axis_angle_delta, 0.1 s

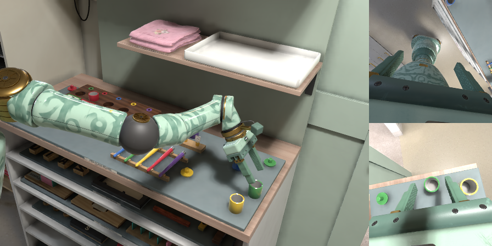R 49 -861 953, -36 -46 -81, -79 61 0, 61. L 348 -2 1214, 0 0 -100, 0 -100 0, 110. Base. Camera -735 -529 1609, 84 -13 -52, -12 -99 5

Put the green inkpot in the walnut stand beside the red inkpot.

right position: -0.6 -0.6 -0.1; rotation: 0.28 0.03 -0.96 0.9
left position: 0.0 0.0 -0.1
base: 0.0 0.0 0.0
